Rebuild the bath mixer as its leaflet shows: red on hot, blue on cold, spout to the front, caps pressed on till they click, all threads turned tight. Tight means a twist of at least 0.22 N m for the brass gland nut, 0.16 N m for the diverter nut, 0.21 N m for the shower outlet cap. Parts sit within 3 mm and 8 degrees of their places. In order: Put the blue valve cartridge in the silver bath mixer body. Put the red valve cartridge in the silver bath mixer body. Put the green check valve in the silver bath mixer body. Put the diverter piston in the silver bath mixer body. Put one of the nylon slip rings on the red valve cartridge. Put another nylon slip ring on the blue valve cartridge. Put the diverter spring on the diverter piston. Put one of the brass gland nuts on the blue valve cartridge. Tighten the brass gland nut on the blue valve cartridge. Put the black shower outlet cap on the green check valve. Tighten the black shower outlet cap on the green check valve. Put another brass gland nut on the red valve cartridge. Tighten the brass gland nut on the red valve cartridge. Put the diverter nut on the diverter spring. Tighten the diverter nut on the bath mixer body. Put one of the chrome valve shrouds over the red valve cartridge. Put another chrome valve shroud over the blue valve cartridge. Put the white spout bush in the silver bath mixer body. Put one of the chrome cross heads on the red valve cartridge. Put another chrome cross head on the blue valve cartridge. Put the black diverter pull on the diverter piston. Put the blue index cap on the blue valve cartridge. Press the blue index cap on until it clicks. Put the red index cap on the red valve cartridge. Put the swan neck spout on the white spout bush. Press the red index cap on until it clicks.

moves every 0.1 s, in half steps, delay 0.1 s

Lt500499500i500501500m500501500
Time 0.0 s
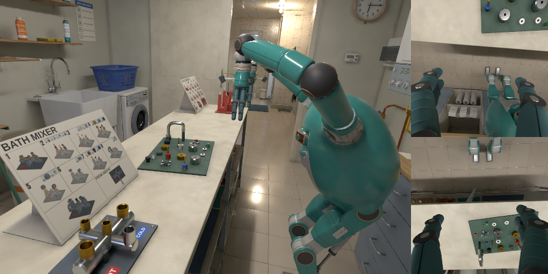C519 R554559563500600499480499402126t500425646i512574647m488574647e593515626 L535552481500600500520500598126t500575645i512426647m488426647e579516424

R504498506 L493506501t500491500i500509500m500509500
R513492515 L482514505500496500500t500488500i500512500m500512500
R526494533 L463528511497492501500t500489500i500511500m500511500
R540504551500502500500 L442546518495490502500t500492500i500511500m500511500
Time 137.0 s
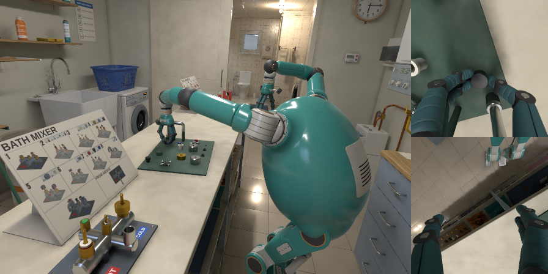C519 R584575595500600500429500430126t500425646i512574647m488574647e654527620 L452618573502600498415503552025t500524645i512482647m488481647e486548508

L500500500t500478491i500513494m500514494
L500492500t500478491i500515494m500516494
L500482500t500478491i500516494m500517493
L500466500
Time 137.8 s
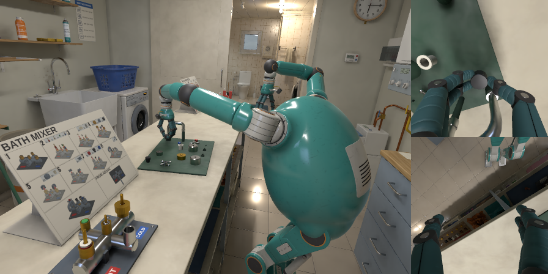C519 R584575595500600500429500430126t500425646i512574647m488574647e654527620 L453610573502600498415502552021t500521645i512483646m488482647e486544508

hold
L500500500
hold
B500501501
B498505509
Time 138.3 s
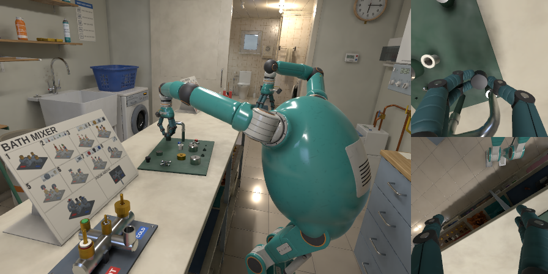C519 R584575595500600500429500430126t500425646i512574647m488574647e654527620 L453608573502600498415503552022t500521645i512483646m488482646e487543508

B495513523
B491521538
B489526547
B488527549
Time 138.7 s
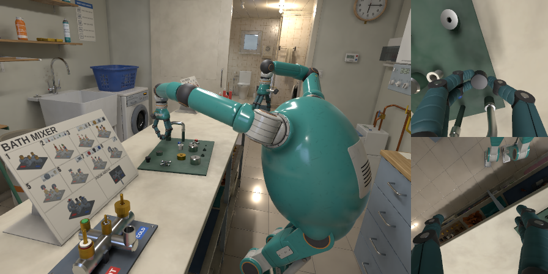C519 R576576589500600500433500425126t500425646i512574647m488574647e644527618 L446608559502600498412503547022t500521645i512483646m488482646e484543495

B490524544
B492518533
B496510518
hold
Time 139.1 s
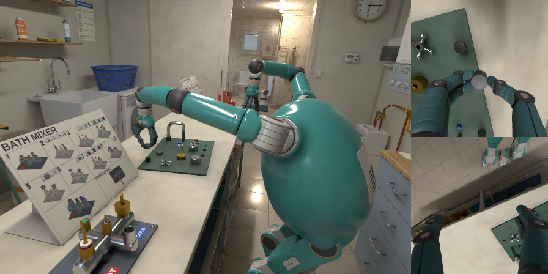C519 R560575572500600501444501417126t500425646i512574647m488574647e624527611 L435608525502600499406503535022t500521645i512483646m488482646e481543468

hold
hold
hold
hold
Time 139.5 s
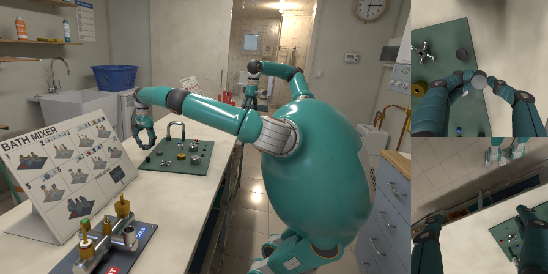C519 R560575572500600500444500417126t500425646i512574647m488574647e623527610 L435608524502600498406503534022t500521645i512483646m488482646e481543467

hold
hold
L501498498
L502494487500494500500
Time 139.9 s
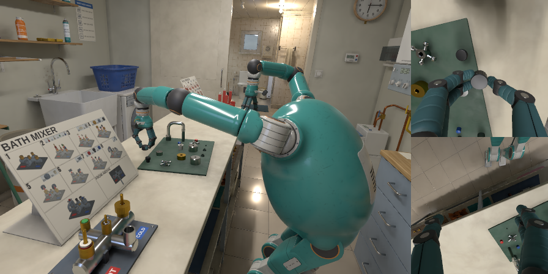C519 R559575572500600500444500417126t500425646i512574647m488574647e623527610 L435608524502600498406503534022t500521645i512483646m488482646e481543467

L502488472500488500500
L509480446500474500500
L520476423500462500500
L528476407500452500500t500484494i500511496m500514495
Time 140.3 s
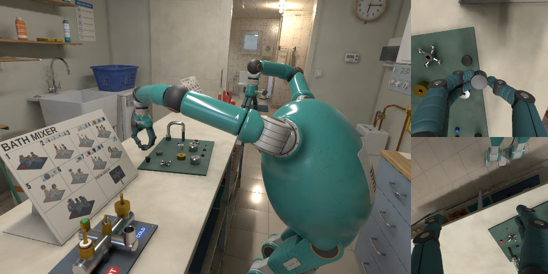C519 R559575572500600500444500417126t500425646i512574647m488574647e623527610 L436606517502600499403502524022t500521645i512483646m488482646e479538459

L537480398500444500500t500483494i500512496
L540482397501442498500t500481493i500514495m500516494
L541484398501442498500t500479491i500515494m500518493
L541484398499442497500e528472393
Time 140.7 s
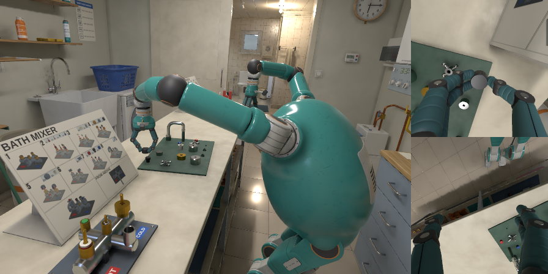C519 R559575572500600500444500417126t500425646i512574647m488574647e623527610 L443601496502600500401502485021t500521645i512483646m488482646e480528433

L541484398498442499500
L541482398498442499500
L540484395499442497500e539518390
L532484395499440497500e541530393
